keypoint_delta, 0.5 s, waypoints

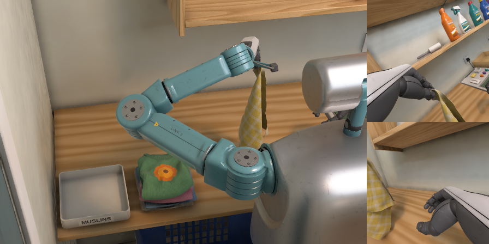R 451 1083 1327, -75 64 -17, -29 -9 95, 36, tips 15 21 124, 21 72 125, 4 72 125. L 213 846 1277, 29 87 39, -5 42 -91, 0, tips 16 -43 125, 22 -55 127, 5 -44 124. Base. Camera 1234, 1 64 77, 100 -1 0

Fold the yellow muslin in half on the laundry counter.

R500500500501500496499500504t500500500i500500500m500501500 L500500500t503463481i497528486m500509494
